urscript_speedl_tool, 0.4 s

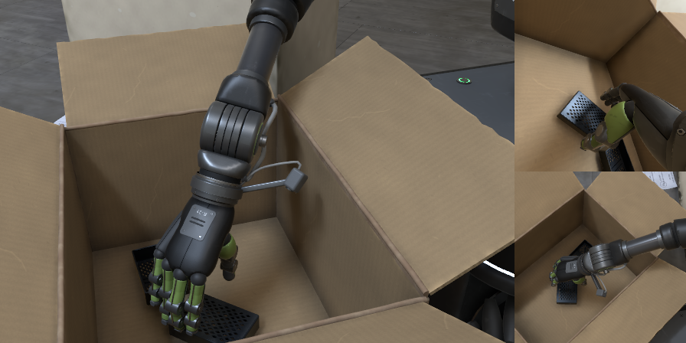R -69 525 512, 3 100 6, -50 7 -86, 81, tips 16 1 113, 25 98 110, 7 99 114, -11 100 111, -29 95 92. Camera 584, -1 55 84, 100 1 0

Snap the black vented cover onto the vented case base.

speedl(in_tool([0.021, 0.008, 0.005, -0.01, 0.00, -0.06]), a=5)
rq_move(5)
set_thumb([0.000, 0.000, 0.000])
set_index([0.000, 0.000, 0.000])
set_middle([0.000, 0.000, 0.000])
set_ring([0.000, 0.000, 0.000])
set_little([0.000, 0.000, 0.000])
